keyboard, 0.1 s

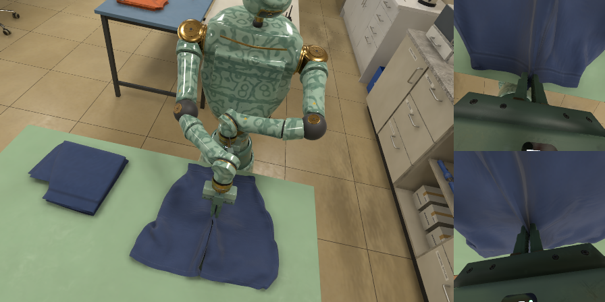R 83 885 497, -6 95 -30, 99 2 -14, 6. L 108 884 727, -1 98 -18, -99 2 16, 10. Base. Camera 1756, 10 74 67, 99 -14 0

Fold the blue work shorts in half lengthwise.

R> r12 s1 z2 L> a1 r12 s1 x5
